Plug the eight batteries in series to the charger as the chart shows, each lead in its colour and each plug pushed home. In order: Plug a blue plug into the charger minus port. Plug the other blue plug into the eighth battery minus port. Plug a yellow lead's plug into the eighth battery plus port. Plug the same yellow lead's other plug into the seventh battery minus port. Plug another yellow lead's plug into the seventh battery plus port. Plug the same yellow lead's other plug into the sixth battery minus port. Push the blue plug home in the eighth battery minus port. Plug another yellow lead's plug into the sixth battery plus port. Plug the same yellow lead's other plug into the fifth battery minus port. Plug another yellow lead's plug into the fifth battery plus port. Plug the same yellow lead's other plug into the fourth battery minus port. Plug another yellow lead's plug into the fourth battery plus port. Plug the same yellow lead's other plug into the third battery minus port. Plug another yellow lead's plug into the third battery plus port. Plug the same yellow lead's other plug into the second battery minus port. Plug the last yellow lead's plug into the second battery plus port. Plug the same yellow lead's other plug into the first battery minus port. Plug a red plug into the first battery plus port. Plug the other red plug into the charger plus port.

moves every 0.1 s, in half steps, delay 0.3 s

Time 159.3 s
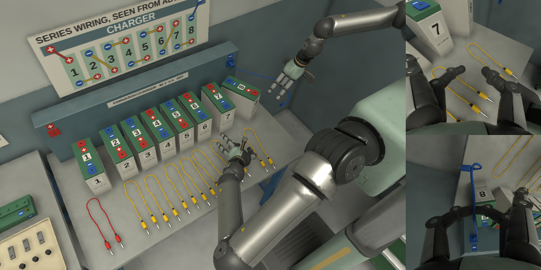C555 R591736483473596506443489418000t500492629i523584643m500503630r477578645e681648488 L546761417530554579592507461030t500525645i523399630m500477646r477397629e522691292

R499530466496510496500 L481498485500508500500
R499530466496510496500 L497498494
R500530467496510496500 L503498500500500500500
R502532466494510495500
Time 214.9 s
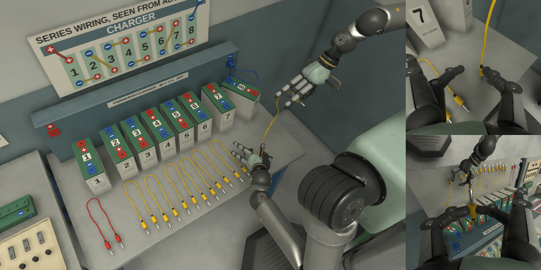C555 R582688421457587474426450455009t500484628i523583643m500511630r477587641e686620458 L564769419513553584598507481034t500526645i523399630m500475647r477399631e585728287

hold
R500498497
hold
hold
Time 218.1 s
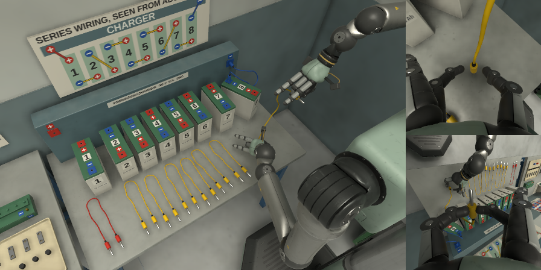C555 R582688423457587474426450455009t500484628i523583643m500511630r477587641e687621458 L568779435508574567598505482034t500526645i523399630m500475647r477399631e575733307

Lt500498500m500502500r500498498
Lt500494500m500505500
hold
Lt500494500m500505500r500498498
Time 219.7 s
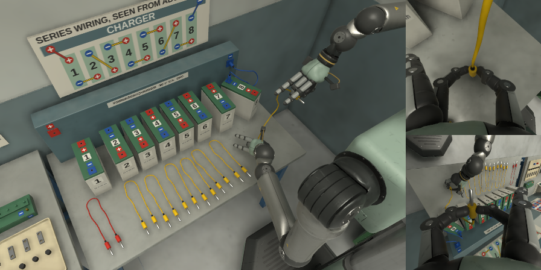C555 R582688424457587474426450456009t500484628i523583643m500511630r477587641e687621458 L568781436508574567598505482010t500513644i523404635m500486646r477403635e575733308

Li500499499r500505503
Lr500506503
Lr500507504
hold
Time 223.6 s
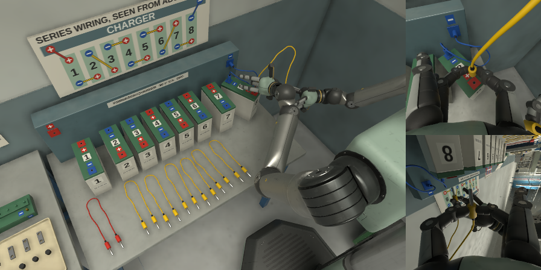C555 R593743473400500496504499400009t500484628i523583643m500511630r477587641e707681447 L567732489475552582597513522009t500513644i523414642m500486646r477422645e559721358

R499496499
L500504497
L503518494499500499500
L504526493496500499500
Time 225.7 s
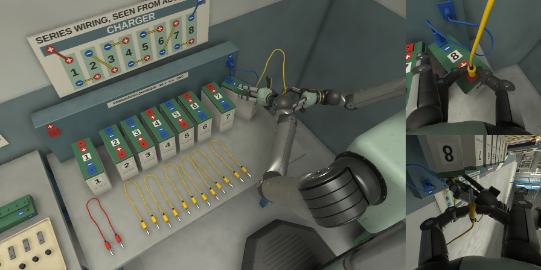C555 R593743473400499497503500400009t500484628i523583643m500511630r477587641e706683447 L567747488474553581596515522009t500512644i523414642m500485646r477422645e561723355

L500500494499500501500m500499500
L504492481t500501500i500499499
L509480467t500499500m500502499
L518470457500502500500t500501500m500501499r500498499
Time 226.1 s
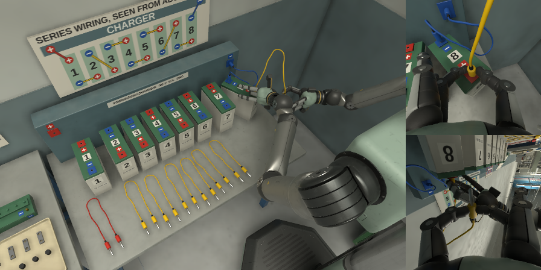C555 R593743474400499497503500400009t500484628i523583643m500511630r477587641e706683447 L567747488474554580596516521013t500513644i523414642m500483648r477422645e561723355

L525466452499502499500t500506500i500496497m500497500r500494497
L540462447497504494500t500508501i500490493m500495500r500486492e491506483
L559460443495508490500t500508501i500487491r500485491e495506485
L570456436492510488500i500488491r500485490e498504490
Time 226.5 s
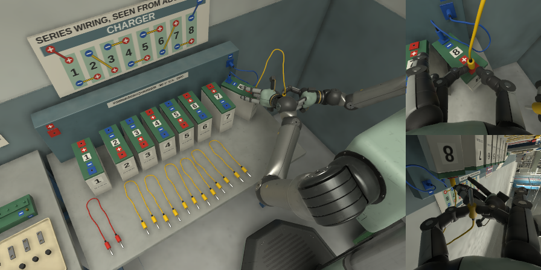C555 R593743474400499497503500400009t500484628i523583643m500511630r477587641e706683447 L570743481474554580597516520012t500513644i523414642m500484647r477421645e560725352

L575454433492510488500i500492494r500488491e497500500
L573456439492510488500t500502500i500496496r500491493e496494510
L565468454494508489500i500497497
L538492486495504493500
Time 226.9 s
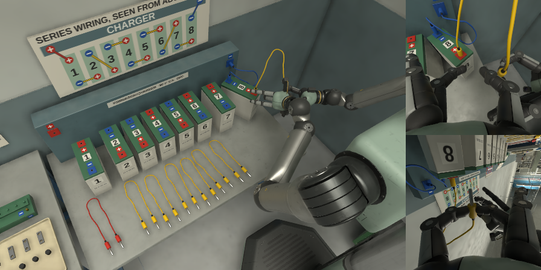C555 R593743473400499497503500400009t500484628i523583643m500511630r477587641e706683447 L585734466485560579599508513025t500521645i523401632m500479647r477403634e557726348

L513512512497502497500
L501512514r500499499
hold
hold
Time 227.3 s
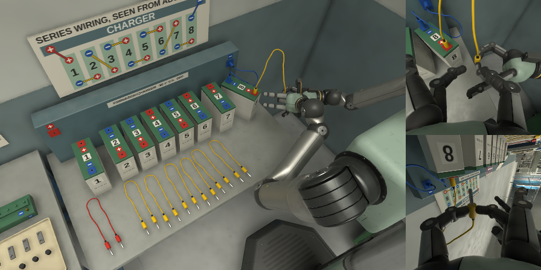C555 R593743473400499497503500400009t500484628i523583643m500511630r477587641e706683447 L594731462491563577600503509026t500522645i523398629m500479647r477398630e558725350

hold
hold
L499498499
L502500504504500498500
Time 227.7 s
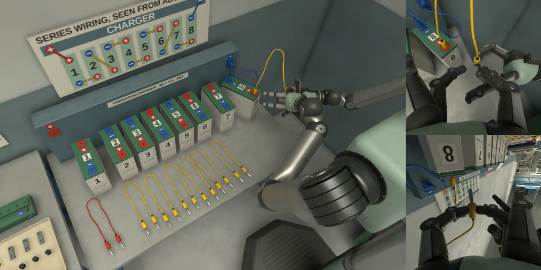C555 R593743473400499497503500400009t500484628i523583643m500511630r477587641e706683447 L594732463491563577600503509026t500523645i523398629m500479647r477398629e561726349

L505506515510500495500
L508508515510502495500
L505502507
hold
hold
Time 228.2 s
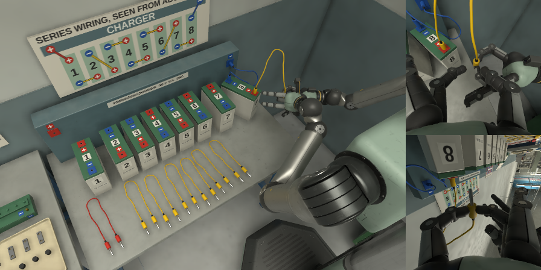C555 R593743474400499497503500400009t500484628i523583643m500511630r477587641e706683447 L594733465492561579600501509026t500523645i523398629m500479647r477397629e564727347

hold
hold
hold
L500498494
hold
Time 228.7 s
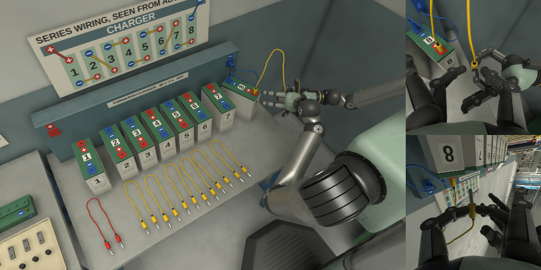C555 R593743474400499497503500400009t500484628i523583643m500511630r477587641e706683447 L595733467493559580600500508026t500523645i523398629m500479647r477397629e566728345

hold
L500498497
hold
L500498500
L499504507496498499500
L501510514493498499500
L501512517494500500500
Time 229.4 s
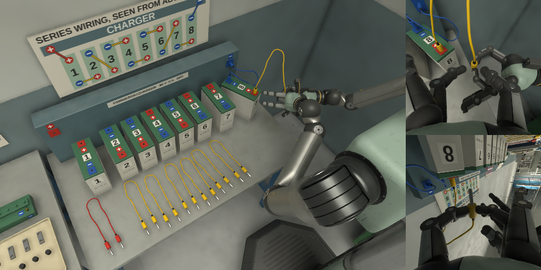C555 R593743473400499497503500400009t500484628i523583643m500511630r477587641e706683447 L595733466493559580600500508026t500523645i523398629m500479647r477397629e566728345

L498512514497500500500
L496512513
L498510511e502498507
L500506506e495498506
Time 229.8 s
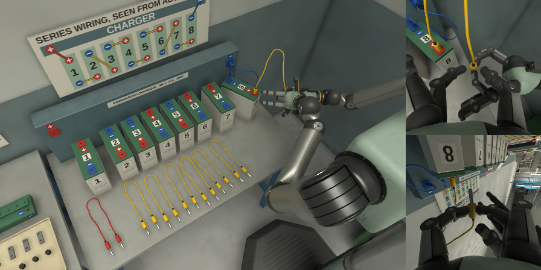C555 R593743474400499497503500400009t500484628i523583643m500511630r477587641e706683447 L595736469493562578600500509026t500523645i523398629m500479647r477397629e568727348

hold
hold
Lt500498500m500502500
Lt500495500m500505500
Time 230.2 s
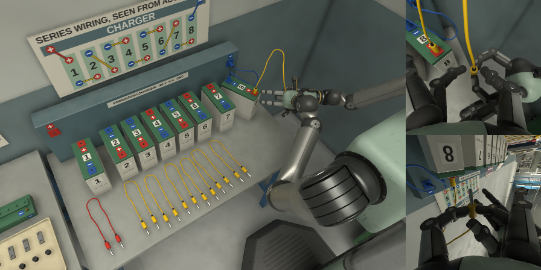C555 R593743473400500497503500400009t500484628i523583643m500511630r477587641e706683447 L595738472493563578600500509026t500523645i523398629m500479647r477397629e568727349

Lm500505500
L497498497t500495500m500505500
Lt500495500m500505500
Lt500495500m500505500
Lt500501500m500505500
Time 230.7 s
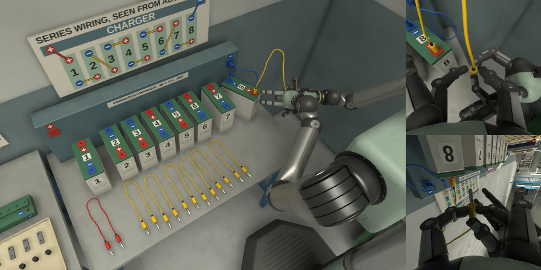C555 R593743473400499497503500400009t500484628i523583643m500511630r477587641e706683447 L595738472493562578600500509018t500519645i523398629m500483647r477397629e568727349

Lt500496499m500506498
Lt500487494i500504504m500519491r500504504
Lt500478490i500506505m500529484r500506505
Lt500476488i500506505m500532481r500506505
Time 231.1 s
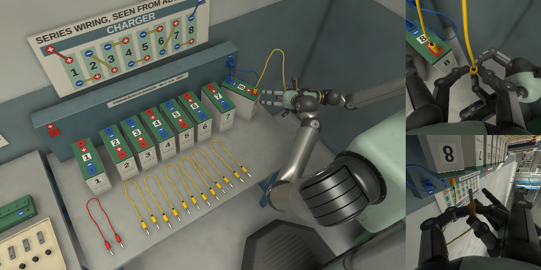C555 R593743474400500497503500400009t500484628i523583643m500511630r477587641e706683447 L595738472493563578600500509013t500517645i523398629m500486647r477397629e568727349

Li500506505m500532481r500506505
L500496497i500506505r500506505
Li500507505r500507505
hold
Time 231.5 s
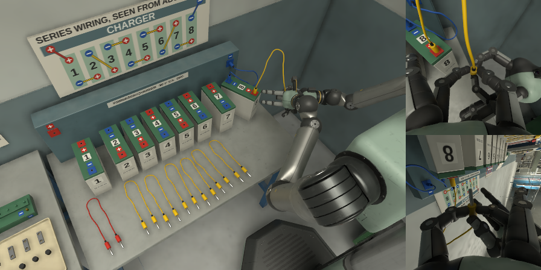C555 R593743473400499497503500400009t500484628i523583643m500511630r477587641e706683447 L595738472493563578600500509010t500515644i523403634m500488646r477403634e568727349

hold
Rt500504498i500503498m500493496 Li500505503r500505503
Rt500501500i500501500m500499500r500501500 Li500506503r500506503
Rt500499500m500501500
Li500505502r500505503
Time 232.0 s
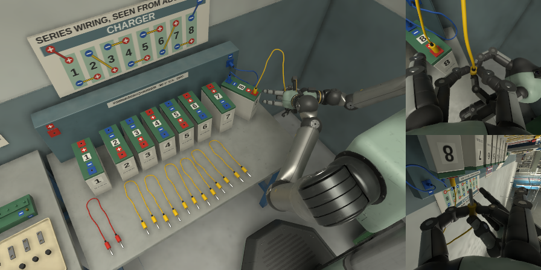C555 R593743473400500497503500400009t500484628i523583643m500511630r477587641e706683447 L595738472493563578600500509009t500515644i523411640m500488646r477411640e568727349

Rt500498500m500501500 Li500505502r500505503
Li500505502r500505502
Rt500494500i500504497m500506500r500503498 Li500504502r500502501
Rt500491501i500511493m500510500r500509494
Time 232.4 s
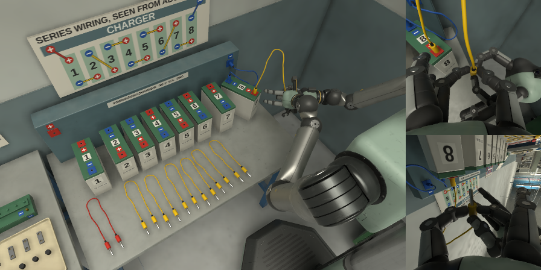C555 R593743474400500497503500400012t500483628i523584643m500513630r477587641e706683447 L595738472493563578600500509009t500515644i523418643m500488646r477417643e568727349

Rt500494501i500514490m500509500r500511492 Lr500502500
Rt500497500i500513490m500505500r500510493 Lr500502500
Ri500509493m500501500r500507494
Rt500501500i500506495r500505496
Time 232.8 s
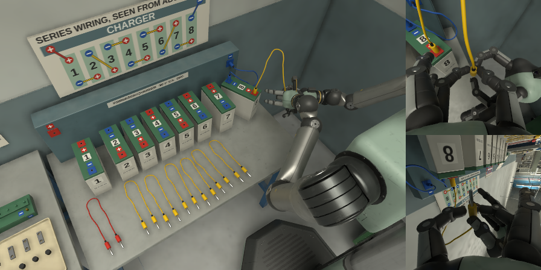C555 R593743473400500497503500400024t500478629i523590639m500519631r477593637e706683447 L595738472493562578600500509009t500515644i523422645m500488646r477420644e568727349

hold
hold
Ri500501499
Rr500501499
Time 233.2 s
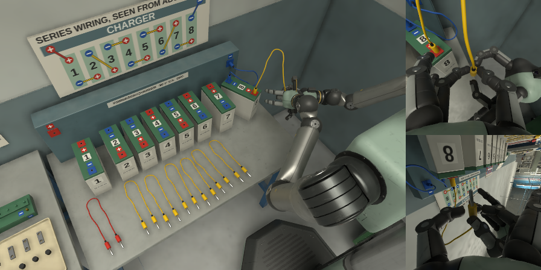C555 R593743473400499497503500400028t500476628i523602630m500522631r477600631e706683447 L595738472493563578600500509009t500515644i523422645m500488646r477422644e568727349

R511498497
R534498499i500502498
R554498498i500501499m500498500
R563496493500500497500t500503499i500499500m500495498r500497503
R553494492t500501500i500502498m500499500r500499500 Le487498505
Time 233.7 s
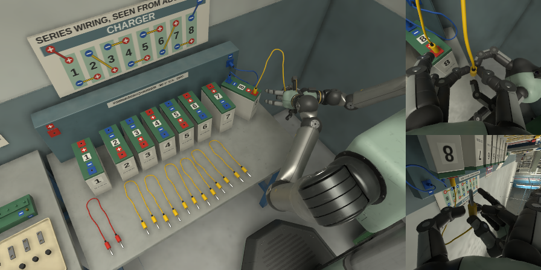C555 R594743473400500497503500400027t500477629i523601631m500522631r477602629e708682446 L595738472493563578600500509009t500515644i523422645m500488646r477422644e568727349

R527496495r500500499 Le461492513
Ri500503498 L499496499e443486518
Ri500504496r500504496 Le440482521
Ri500503497r500504496 Le444482519
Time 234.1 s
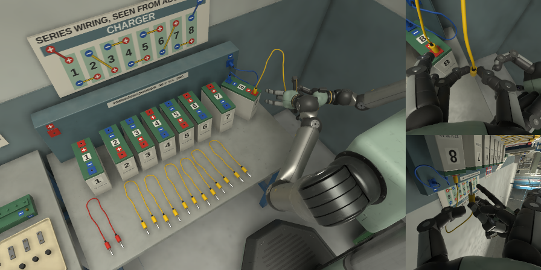C555 R606742473400501497503500400023t500478629i523599633m500519630r477602630e714679444 L595738472493562578600500509009t500515644i523422645m500488646r477422644e567727349

R500496497i500502498 Le448480518
R501496496499500499500 L500494497e457480514
R508494491488498486500 L491482498500504500500e475490504
R515490487476498473500r500504496 L477472495500506500500e493504490
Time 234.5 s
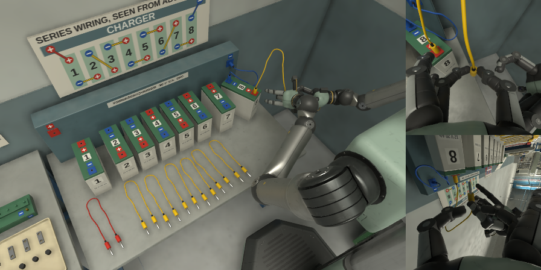C555 R606743473400501497503499400024t500478629i523602630m500520630r477599632e715679444 L595738472492562578600500509009t500515644i523422645m500488646r477422644e554723353

R520484481469498463500 L449468493499508501500
R520486475467500462500 L423472492499512504500
R519484474467502462500r500504496e532438492 L406476492500514506500
R517486475469504460500 L401476493500514506500
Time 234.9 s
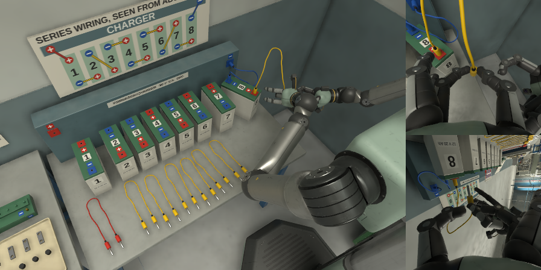C555 R608742472401510496503490401024t500478629i523603629m500520630r477598633e719672444 L592735473494562578600501508009t500515644i523422645m500488646r477422644e547721354

R518484478470506459500 L398476493500516506500
R517486475470508459500 L401478493500516506500
R517484475470510459500r500504496 L399482491500514506500e534494526
R517486475473512459500 L402490491500514506500e510486536
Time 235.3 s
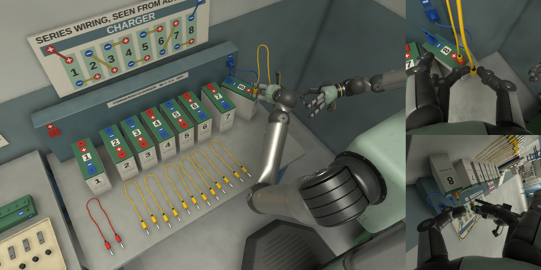C555 R612740467407536492495466406024t500478629i523603629m500520630r477598633e727659442 L574729472499563578600504498009t500515644i523422645m500488646r477422644e553726345

R513486474474514457500 L409500489499512504500e498486534
R513484474474516457500 L420508486500508503500
R516484474477518457500r500504496 L431514483
R516486474480518457500 L438518481
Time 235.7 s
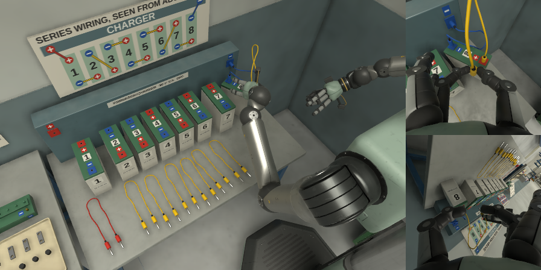C555 R616738462421560488475451417024t500478629i523603629m500520630r477598633e731652440 L553726471505562578599509487009t500514644i523422645m500488646r477422644e561726348

R513486474481520458500 L453520483
R512486475484522458500 L468520487
R513488477486524460500r500504496 L484512491
R512488478490522464500e448470533
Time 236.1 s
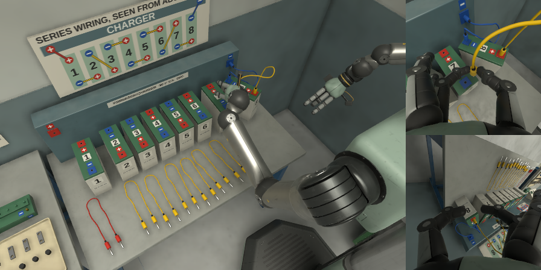C555 R620735457441580485449449430024t500478629i523603629m500520630r477598634e728648442 L537729469507562578598510483009t500514644i523422645m500488646r477422644e558725351

R509490481492516471500e449476529
R504494487495510479500
R502498491497506489500r500504497
hold
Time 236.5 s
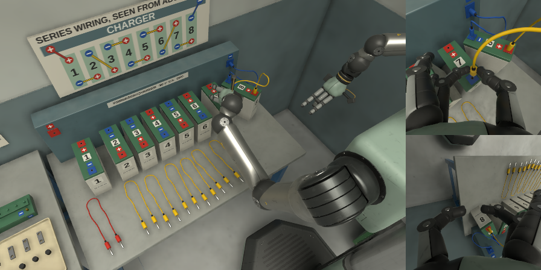C555 R624733452464592484425461446024t500478629i523603629m500520630r477597634e719644449 L533732467507563578598510483009t500514644i523422645m500488646r477422644e557726349

hold
Rr500504496
Lt500479490m500533480r500501501
Rr500504497
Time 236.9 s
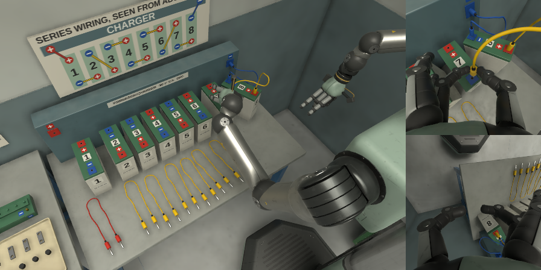C555 R625733451472594483419467451024t500478629i523603629m500520630r477599633e715642451 L533732467507563578598510483009t500514644i523422645m500488646r477422644e557725349

R497498497 L497498497
R497498494
R498498496r500501499 L499498499
hold
hold
